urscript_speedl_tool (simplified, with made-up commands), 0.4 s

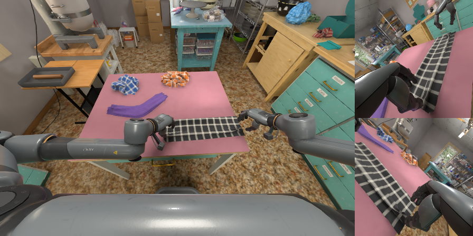R 344 509 327, -4 99 14, -34 -14 93, 40, tips 17 19 124, 26 75 125, 6 75 125, -15 75 121. L -47 510 290, 8 99 11, -53 14 -83, 40, tips 17 -19 124, 26 -75 125, 6 -75 125, -15 -75 121. Base. Head 0 54. Camera 701, 0 81 58, 100 0 0

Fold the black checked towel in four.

right: speedl(in_tool([0.004, -0.002, -0.006, 0.03, 0.02, 0.00]), a=5)
right: rq_move(150)
right: set_thumb([0.000, 0.000, 0.000])
right: set_index([0.000, 0.000, 0.000])
right: set_middle([0.000, 0.000, 0.000])
right: set_ring([0.000, 0.000, 0.000])
left: speedl(in_tool([0.002, 0.001, -0.010, -0.03, 0.00, 0.05]), a=5)
left: rq_move(149)
left: set_thumb([0.000, 0.000, 0.000])
left: set_index([0.000, 0.000, 0.000])
left: set_middle([0.000, 0.000, 0.000])
left: set_ring([0.000, 0.000, 0.000])
set_base([0.000, 0.000, 0.000])
set_head([0.00, 0.00])
